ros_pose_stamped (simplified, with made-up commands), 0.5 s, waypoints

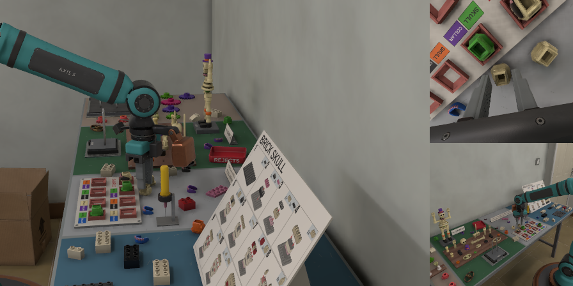R 518 71 37, 0 0 -100, 42 91 0, 29. Base. Camera 591 -1406 641, 7 94 -32, 100 -7 0
pose: {position: {x: 0.5178, y: 0.0712, z: 0.0371}, orientation: {x: -0.216, y: -0.976, z: 0.002, w: 0.001}}
gripper: {position: 0.0294}
base: {forward: 0.0000, left: 0.0000, turn_left: 0.000}

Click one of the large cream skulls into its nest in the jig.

pose: {position: {x: 0.5178, y: 0.0710, z: 0.0236}, orientation: {x: -0.213, y: -0.977, z: -0.001, w: 0.003}}
base: {forward: -0.0001, left: -0.0002, turn_left: 0.000}
